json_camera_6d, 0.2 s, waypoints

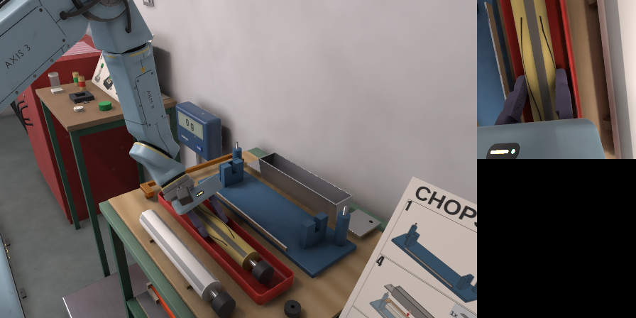R -68 146 753, 53 84 2, -77 50 -40, 39. Base. Camera 533, 1 -87 -49
{"arm": {"position": [-0.068, 0.146, 0.753], "rotation": [0.350, -0.197, -0.916, -0.769, 0.497, -0.401], "gripper": 0.039}, "base": [0.000, 0.000, 0.000]}

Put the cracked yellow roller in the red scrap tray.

{"arm": {"position": [-0.069, 0.146, 0.752], "rotation": [0.341, -0.200, -0.919, -0.774, 0.495, -0.395], "gripper": 0.045}, "base": [0.000, 0.000, 0.000]}
